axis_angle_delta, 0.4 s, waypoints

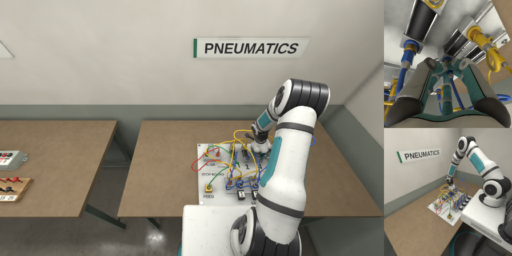R 511 -234 76, -11 -30 -95, -29 -91 31, 7, tips 0 -7 142, 9 -3 143, 10 11 143, -10 9 143, -8 -2 144. Base. Camera 16 189 934, 64 0 -77, 0 -100 0

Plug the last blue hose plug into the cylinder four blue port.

position: -0.3 -0.3 -1.7; rotation: 0.84 0.26 0.48 0.1; gripper: 3.5; thumb: 0.0 2.8 -2.5; index: -4.0 1.2 -4.7; middle: -2.6 -3.3 -4.2; ring: 2.7 -3.3 -4.3; little: 4.1 1.2 -4.8
base: 0.0 0.0 0.0
